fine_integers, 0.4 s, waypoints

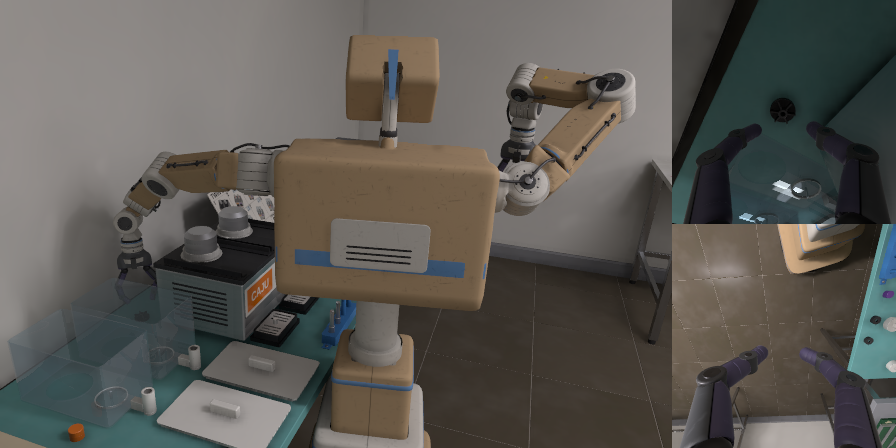R 350 -329 422, 9 -2 -100, 30 95 1, 36, tips 0 -27 146, 0 26 146. L 217 700 70, -6 -6 -100, 43 -90 3, 52, tips 0 34 146, 0 -34 147. Base. Camera -1086 -37 868, 92 12 -37, 14 -99 3
34974,-32893,42167,4601,30174,-124,3613,0,-2674,14575,0,2599,14640,21724,69971,6976,30186,6806,-1176,5179,0,3430,14571,0,-3409,14674,0,0,0

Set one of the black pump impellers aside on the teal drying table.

34935,-32920,42171,4604,30176,-114,3604,0,-2612,14572,0,2610,14633,21550,69862,1529,31018,3545,-1660,5199,0,3452,14575,0,-3443,14596,1,1,-3
